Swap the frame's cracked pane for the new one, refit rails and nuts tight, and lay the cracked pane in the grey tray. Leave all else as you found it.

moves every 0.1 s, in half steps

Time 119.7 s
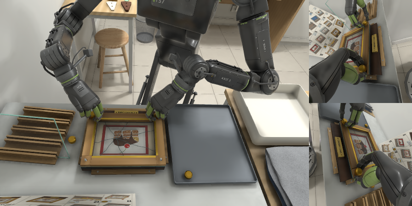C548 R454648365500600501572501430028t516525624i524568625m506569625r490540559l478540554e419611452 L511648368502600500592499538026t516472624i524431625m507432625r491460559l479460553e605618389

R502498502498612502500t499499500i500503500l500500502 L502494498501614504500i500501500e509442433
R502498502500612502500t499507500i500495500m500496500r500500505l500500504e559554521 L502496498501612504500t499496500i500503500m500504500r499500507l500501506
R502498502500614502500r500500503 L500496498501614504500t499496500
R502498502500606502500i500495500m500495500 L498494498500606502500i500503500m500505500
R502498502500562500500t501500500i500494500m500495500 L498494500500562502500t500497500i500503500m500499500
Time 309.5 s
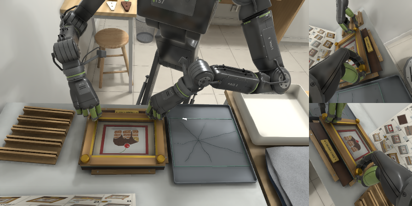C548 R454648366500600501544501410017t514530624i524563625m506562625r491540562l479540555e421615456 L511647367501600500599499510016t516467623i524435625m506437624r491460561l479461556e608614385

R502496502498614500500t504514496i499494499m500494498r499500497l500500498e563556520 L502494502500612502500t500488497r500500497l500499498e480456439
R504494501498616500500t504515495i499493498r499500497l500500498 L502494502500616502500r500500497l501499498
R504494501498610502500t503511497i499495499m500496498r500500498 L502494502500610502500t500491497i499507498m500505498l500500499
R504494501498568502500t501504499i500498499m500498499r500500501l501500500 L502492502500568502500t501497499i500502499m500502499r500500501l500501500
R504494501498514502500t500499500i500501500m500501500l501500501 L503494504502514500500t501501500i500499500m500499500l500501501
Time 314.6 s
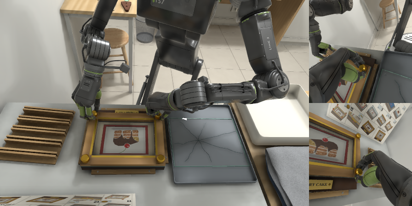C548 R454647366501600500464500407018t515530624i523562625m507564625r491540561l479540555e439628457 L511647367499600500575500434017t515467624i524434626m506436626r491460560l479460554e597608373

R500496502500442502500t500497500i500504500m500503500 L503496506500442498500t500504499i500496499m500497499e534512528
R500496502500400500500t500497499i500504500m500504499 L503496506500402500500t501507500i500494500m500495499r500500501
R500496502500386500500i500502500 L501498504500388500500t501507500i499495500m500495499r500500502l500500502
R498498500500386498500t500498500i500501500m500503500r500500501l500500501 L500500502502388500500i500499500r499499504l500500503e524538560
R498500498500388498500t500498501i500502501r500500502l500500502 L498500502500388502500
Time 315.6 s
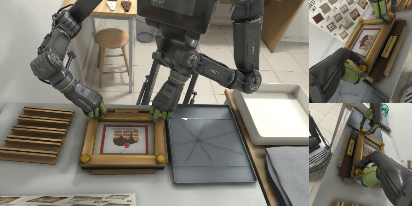C548 R454648366500600500598500481019t516529625i524563626m507563626r490540566l478539560e420607441 L511647368499600501552500586020t515471624i524436626m506436625r490460566l478461560e594629401

R502498502500548502500t500511497i499496498m499495498r500500497l501500497 L503500504498548498500t500499499i499502499m500501499
R500500502500594502500t500513496i499495498m499495497 L503500504500594500500t501492497i499505498m500503498r500500499l501500498
R500498502500610500500t501511497i499496499r500500497l501501497e499534578 L502498502500612500500t501486496i498509497m500506497r500500497
R500498502498612500500t502513496i499494498m500493497r500500497l501501497 L502496502500614500500t501486496i499511497m500507497l501500497
R502498502498612502500t503515496i499493498m500491497e531544545 L502496502500612502500m500508497r500500497e515440432
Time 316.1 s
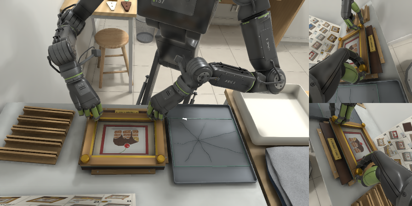C548 R454648366500600500565501424017t515531624i523562625m506563625r490540563l479539556e420614456 L511647367501600500594499535016t515468623i524435626m506438625r490460564l479461558e607615386

R502496502500614502500t502516495i499492498r500500497l500500498 L502494502502612502500r500500497l500500498
R500496502500614500500m500491497r500501497l500500498 L502494502500614502500r500500497l500500498
R500496502498614500500t502514496i499494498m500492497r500500498 L503494504500616502500t501490497i498510497m499507497
R500496502500578502500t501506499i499498499m500497499r500500501l501500500 L503494504500578502500t500496499i499504499m500503499r499500500
R500496502500526502500t500499500i500501500m500501500l500500501 L505494503502526500500t500501500i500499500m500499500r500500502l500500501
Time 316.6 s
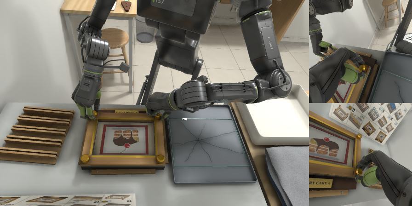C548 R454647366501600500465500406017t515530624i524562625m506563625r490540559l479540553e437626457 L511647367499600500576501435016t515468623i524435626m506438625r490460560l479460555e598607372

R500496502500464502500t500497500i500503500m500503500 L505494505502466498500t500503500i500497500m501497500e520508517
R500496502500412502500t500496500i500505500m500505500 L505494505500414498500t500505500i500495500m500496499
R500496502500390500500t500495500i500506500m500505500r500500502l501500502 L501496506500392500500t501507500i500495499m500495499r500500502l500500502e552530559
R498498500500386498500r500501503l500500503e433444491 L499498504500388502500i500497499e527552574
R498498498500386498500r500501503l500500503 L498500502500388500500t500503501i499500500m500498500r500500502l500500502
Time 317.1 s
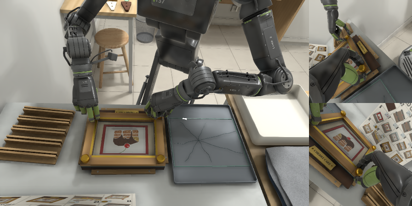C548 R455647366499600500526501403028t515525625i524568625m506569625r490540561l479540555e422616458 L512647368500600500600500491029t515474623i524429625m506430625r491460563l479461557e607613384

R500498500500388498500t500502500i500499500m500499500r500500504l500499504 L500500500500388500500m500500501r499499503l500500502
R500498500499386496500t500506500i500496500m500495500 L498500500500386500500t500496501i500510500m500509500e446572578
R500498500499384496500i500496500 L498500502500382500500t500495500i500506500m500505500
R500496500500414498500t500505500i500496500m500495500 L500498502500412500500t500495500i500507500m500506500
Rt499500500i500496500m500496500 Lt500495500i500500499m500504500
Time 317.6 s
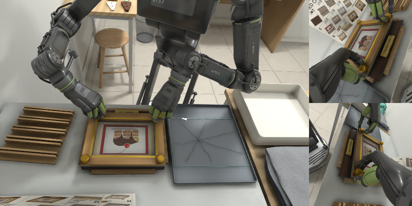C548 R454648366500600500597500474022t516528625i524566625m506565625r490540566l478539560e419606441 L511647368499600501558500582022t515472624i524435626m506435625r490459566l478461559e594630403

R504498501500524500500t499501499i500498500m500499500 L502500502498524498500
R502500502500580502500t500508498m500498499r500500499l501501499e492528563 L502500502498578498500t500496499i499505499m500501499r500500499
R500498502500608502500t502515496i499496499m500496498r500500497l501500497 L503498504500606500500t501490497i499508499m500504498r500500497l501500498
R500498502500612500500t503518495i499494498m499493497l501500497e520550571 L502498502500614502500t500485494i498512497m500507496
R502498502498612500500t503516495m499492497r500500497l501500497e543560555 L502498502500614502500t501486495r500500497l501500497
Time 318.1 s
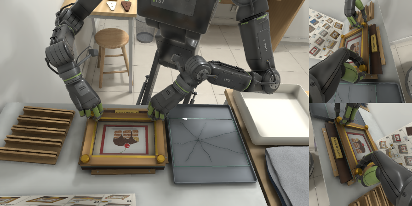C548 R454648366500600501564501423017t514531624i524563625m506564625r490540564l479539557e420613455 L511647367501600500594500533016t515468624i524436626m506438625r490460564l479460558e606618389

R502498502498614500500t503516495i499492498m500491497r500500497l501500497 L502496502500612502500r500500497e499448431
R502496502500614502500i499493498r500500497 L502494502500614500500m499507497l501500498
R502496502500616502500m500492497r500500497l500500498e589554487 L502494502500616500500t502487496r500500497l500500498
R502496502498596502500r500500497l500500498 L502494502502596502500l500500498
R502494502498550502500 L505494503502550502500
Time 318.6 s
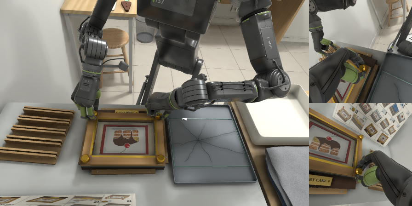C548 R454647366501600499467500406016t515531624i524562625m506562625r491540559l479539553e438627457 L511647367500600500578500437016t515468624i524435626m506438625r490460560l479460554e598608373

Rr500501498l500501498 Li499512496r500499497l500499498
hold
hold
R502496502500498500500t501509498i499496499m500496499 Lt501493498i499506498m500504498
R502496500500488500500t500501500i500499500m500499500l500500501 L505494503500490500500t500499500i499500500m500501500r500500501l500500501
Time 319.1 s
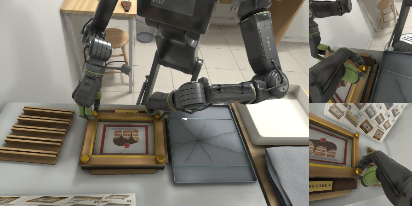C548 R454647366500600499462499408016t515531624i524562625m506562625r491541557l479540552e440628457 L511647367500600500574501433016t514468624i525436626m506438625r490459557l478459552e597608372

R502496500502448500500t500498500i500502500m500502500r500499501 L505494503500448498500t500502500i499498500m500498500
R502496502502406500500t500497500i500504500m500504500 L505496503500406498500t501504500i500496500m500496500e556518544
R500498502500388500500t500495500i500506500m500506500r500500502l500499501 L503498504500388500500t501506500i500495500m500495499r500500502l500500501
R498498502500386498500t500495500i500505500m500505500r500500502l501498503 L500498502500386500500t501506500m500497499l500500502
R498498500499388496500r499501504l500499505 L498498502500388502500m501498500r500500502e503550567
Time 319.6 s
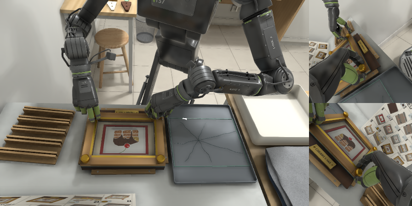C548 R455647366499600500541501409028t515525625i524568625m506569625r491540559l479539554e423617457 L512647368501600500600499506029t514474624i524430626m506431625r490459560l478459554e608612383

R498500500499388496500t500505500i499497500m500496500r499500507l500500506 L496500503500388502500t501497500i500505499m501502500r500501506l501502506
R500500502500386498500i499496500m500495500 L498500502500384500500t500496501i500507500m501504501
R502500502500388498500t500506500i500495500m500495500r500500503 L500498502500386498500m500505500r500500504l501501503
R502498502500424498500t500502500i500495500m500495500 L500498502498422500500t500496500i499499500m500505500
R502498502500474498500i499500500m500499500 L500500502498474500500t500498500i499501500m500503500
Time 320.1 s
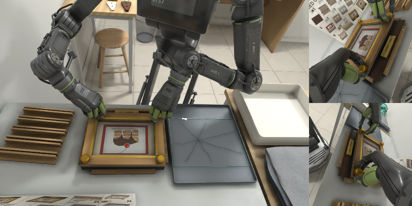C548 R454648366500600500598500481020t515529625i524564625m506564626r490540566l478539560e420607441 L511647368499600500552500585021t515471625i524435626m507435625r490460566l479461560e595629401

R502500502500536502500t500508497i499498499m500497498r500500499l501500499 L502500502500536498500t500495499i499505499m500502499
R500500502500588502500t501515495i499496498m500495497r500500497l501500497e493532569 L502500502500588498500t501489497i499509498m499504498r500500497l500500498
R501498504500612500500t502518494i499493498m500494497 L502498502500610500500t502483495i499511497m499507497l501500497
R502496502500614500500t503516495r500500497l501500497 L502498502500614502500t501485495r500500497
R502496502500612502500t506515496i499492498m500493498r500500497l501501497e528542548 L502498502500614502500i499512497m500507498r500500497l501499497
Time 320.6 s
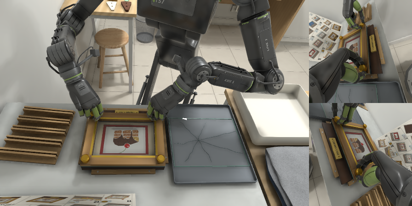C548 R454648366500600501560501420016t511532623i524564625m506563624r490540563l479539557e419613455 L511647367501600500596499528016t515468624i524436626m506438624r490460563l479461557e607616387

R502496500498612502500t505515496i499493498 L502496502500612502500r500500497e494450438
R500496498498616502500r500500497l500500498 L502496502500614502500r500500497l500500498
R498496500498618502500l500500498 L503496504502616500500l500500498
R500496502498586502500t501507498i500497499m500497499r500500499l500500499 L505496505502586500500t499494498i500508498m500502499l500500499
R500496502498538502500t497500500i501500500m500501500r500500502l500500501 L508496509502540500500t498501500i501503499m500497501r500500501l500500501
